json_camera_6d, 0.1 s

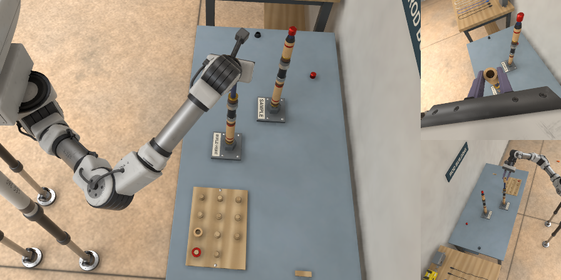R 66 -200 1042, 19 -29 94, 97 21 -13, 28. Base. Camera 1267, 0 -49 -87
{"arm": {"position": [0.066, -0.200, 1.042], "rotation": [0.161, -0.933, -0.321, 0.968, 0.213, -0.135], "gripper": 0.028}, "base": [0.000, 0.000, 0.000]}

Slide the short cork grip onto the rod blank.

{"arm": {"position": [0.065, -0.191, 1.058], "rotation": [0.162, -0.933, -0.321, 0.968, 0.214, -0.134], "gripper": 0.024}, "base": [0.000, 0.000, 0.000]}
